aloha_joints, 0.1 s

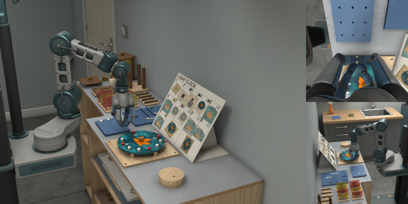R joints -45 75 -8 129 -1 60 14, 406 -12 74, 0 1 -100, 72 -69 0, 9, tips 0 -14 158, 14 0 157, 0 14 158, -14 0 157. Torso joints 583. Base. Camera -140 -1639 871, 37 85 -38, 92 -39 0
[-0.782, 1.308, -0.146, 2.250, -0.013, 1.040, 0.251, 0.05, 0.000, -0.014, 0.158, 0.014, 0.000, 0.157, 0.000, 0.014, 0.158, -0.014, 0.000, 0.157, 0.583, 0.000, 0.000, 0.000]

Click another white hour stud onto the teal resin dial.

[-0.693, 1.341, -0.132, 2.244, 0.000, 1.031, 0.120, 0.00, 0.000, -0.008, 0.155, 0.006, 0.000, 0.154, 0.000, 0.005, 0.154, -0.007, 0.000, 0.154, 0.583, 0.000, 0.000, 0.000]
